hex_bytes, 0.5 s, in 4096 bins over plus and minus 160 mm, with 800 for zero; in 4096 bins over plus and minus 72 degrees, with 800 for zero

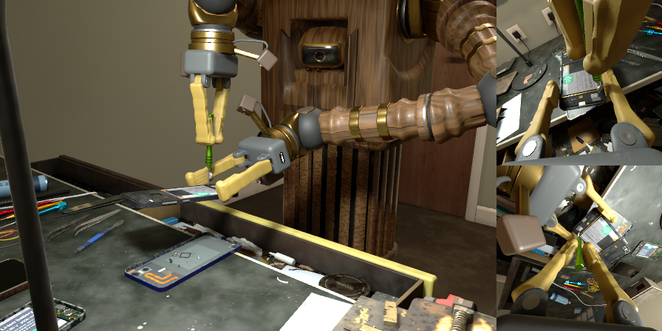R -58 145 688, -4 99 -11, -41 -12 -90, 8. L -55 210 652, -76 28 -59, -59 9 80, 71. Camera 296, 0 27 96, 100 0 0

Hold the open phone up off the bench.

80D7F678B8037FB6BFFFF800800800800800800634
